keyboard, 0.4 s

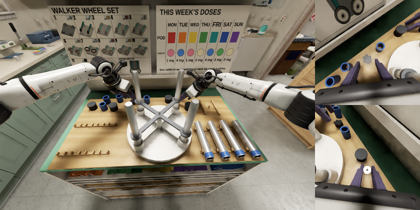R 129 465 532, -45 83 33, 59 0 81, 28. L -157 419 493, 19 91 37, 89 0 -46, 58. Base. Head -3 44. Camera 493, 0 69 72, 100 0 0

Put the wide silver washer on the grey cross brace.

R> d2 r20 s5 q2 x10
